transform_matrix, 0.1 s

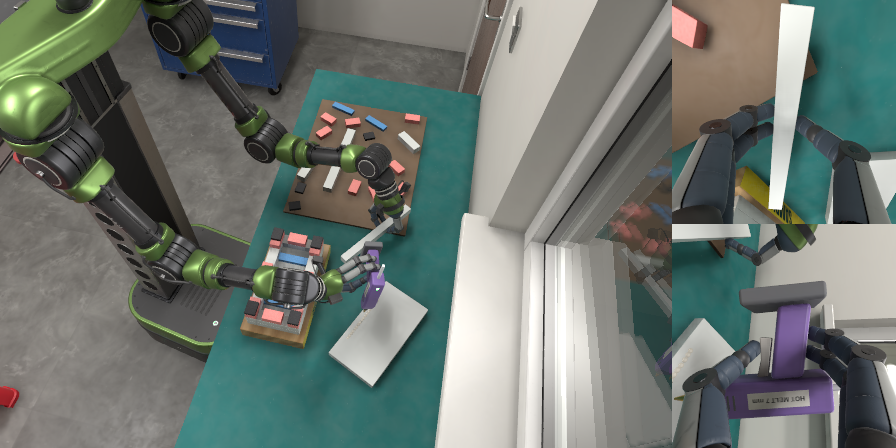R 707 -55 175, 64 75 -16, 10 12 99, 47, tips 0 -34 145, 12 32 147, -12 29 147. L 681 154 69, 0 0 -100, 91 -42 0, 20, tips 0 19 145, 12 -18 146, -12 -17 146. Base. Camera 850 -627 1302, -21 50 -84, 92 39 1
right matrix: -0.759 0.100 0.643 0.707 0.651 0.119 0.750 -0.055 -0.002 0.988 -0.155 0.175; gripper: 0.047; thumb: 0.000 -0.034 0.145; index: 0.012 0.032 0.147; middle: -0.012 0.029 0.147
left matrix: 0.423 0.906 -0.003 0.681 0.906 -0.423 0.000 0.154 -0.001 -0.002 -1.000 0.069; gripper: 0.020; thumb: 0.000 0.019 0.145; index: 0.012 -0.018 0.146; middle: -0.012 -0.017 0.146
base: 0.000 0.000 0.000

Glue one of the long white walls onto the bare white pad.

right matrix: -0.759 0.099 0.643 0.707 0.651 0.121 0.750 -0.053 -0.003 0.988 -0.156 0.176; gripper: 0.033; thumb: 0.000 -0.028 0.144; index: 0.012 0.029 0.146; middle: -0.012 0.026 0.146
left matrix: 0.423 0.906 -0.002 0.681 0.906 -0.423 0.000 0.155 0.000 -0.002 -1.000 0.069; gripper: 0.005; thumb: 0.000 0.017 0.144; index: 0.012 -0.016 0.146; middle: -0.012 -0.016 0.146
base: 0.000 -0.007 0.004
